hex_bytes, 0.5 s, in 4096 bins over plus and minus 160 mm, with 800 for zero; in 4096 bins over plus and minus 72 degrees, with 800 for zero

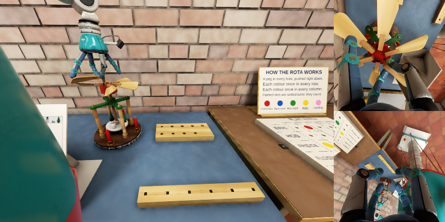R 368 -95 -150, -20 91 36, -96 -11 -26, 40, tips 0 -26 123, 27 0 123, 0 27 123, -27 0 123. L -253 76 437, -2 100 -6, 85 -1 -52, 8, tips 0 10 124, 85 0 117, 0 -12 123, -86 0 117. Base. Head 46 28. Camera 1162, 0 47 88, 100 0 0

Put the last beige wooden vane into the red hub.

800800800800800800AF28008008008008008008008008008008008007F77998657FE7FB7E2FFF800800800800800800800800800800800800800800800800800
